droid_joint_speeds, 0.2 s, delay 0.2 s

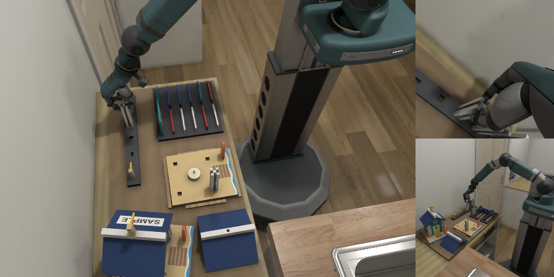R joints 90 60 75 19 1, 74 -668 982, 1 17 -98, -2 -98 -17, 7, tips 15 32 125, 15 64 125, 7 44 69. Torso joints 807. Base. Camera 733 -542 1741, -54 11 -83, 19 98 1

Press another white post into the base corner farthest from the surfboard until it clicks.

[-0.09, 0.00, -0.01, 0.01, -0.01, 1.00, 0.000, 0.000, 0.000, 0.000, 0.000, 0.000, 0.000, 0.000, 0.000, 0.000, 0.000, 0.000, 0.00]
